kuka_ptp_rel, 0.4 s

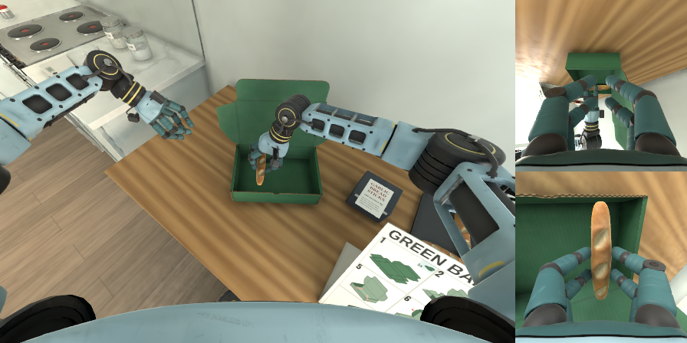R joints 73 24 -88 80 -94 67 148, 514 -11 111, 1 32 -95, 7 94 32, 23, tips 19 -19 130, 19 21 130, -19 20 130, -19 -21 130. L joints 81 49 -85 68 -58 76 10, 563 218 210, -3 -61 -79, 100 -4 0, 11, tips 19 14 131, 19 -14 131, -19 -14 131, -19 13 131. Torso joints 794. Base. Head 0 56. Camera 127 2 642, 56 0 -83, 0 -100 0

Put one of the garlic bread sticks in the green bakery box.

R: PTP_REL {A1 -0.05, A2 -0.71, A3 0.02, A4 -0.78, A5 -0.05, A6 -0.01, A7 -0.08}
R: GRIP(9.0)
L: PTP_REL {A1 -0.03, A2 0.02, A3 0.00, A4 0.09, A5 0.00, A6 -0.06, A7 0.04}
L: GRIP(11.4)
